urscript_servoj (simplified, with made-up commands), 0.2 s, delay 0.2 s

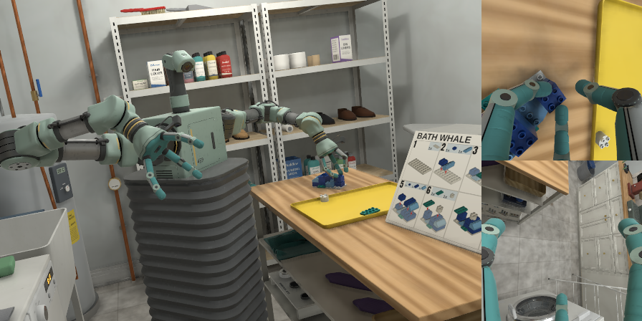R joints 71 117 -46 143 -109 65 -96, 339 -431 306, 78 1 -62, 29 -90 34, 142, tips 0 -82 147, 71 41 147, -71 41 147. L joints 69 92 -81 118 -121 61 2, 425 466 66, 47 -9 -88, 86 -18 48, 33, tips 0 28 147, 20 -12 146, -19 -11 146. Torso joints 365. Base. Camera 943 -1197 501, -50 85 -19, 87 48 -13
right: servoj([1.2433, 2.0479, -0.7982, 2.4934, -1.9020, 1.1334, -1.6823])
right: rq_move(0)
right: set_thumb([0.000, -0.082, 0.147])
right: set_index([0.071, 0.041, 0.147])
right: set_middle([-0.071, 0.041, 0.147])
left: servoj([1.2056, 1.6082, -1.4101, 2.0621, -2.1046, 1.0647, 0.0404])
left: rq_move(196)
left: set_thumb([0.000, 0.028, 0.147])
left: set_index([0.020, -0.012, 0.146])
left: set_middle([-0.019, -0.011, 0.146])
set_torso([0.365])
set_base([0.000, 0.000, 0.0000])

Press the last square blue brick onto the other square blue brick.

right: servoj([1.2411, 2.0454, -0.7948, 2.4937, -1.9042, 1.1361, -1.6801])
left: servoj([1.1820, 1.5968, -1.4302, 2.0472, -2.1156, 1.0196, 0.0620])
left: rq_move(224)
left: set_index([0.015, -0.011, 0.145])
left: set_middle([-0.015, -0.010, 0.145])
set_base([0.000, 0.000, -0.0002])
